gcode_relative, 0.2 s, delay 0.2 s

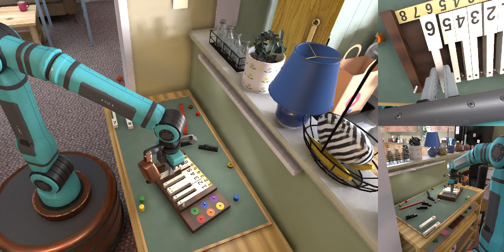R 592 57 75, 0 0 -100, 81 -59 0, 11. Camera 805 -502 863, -19 70 -68, 95 31 5

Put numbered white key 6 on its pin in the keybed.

G91 G1 X1.0 Y0.2 Z-2.8 A0.0 B0.0 C0.0 S7.9
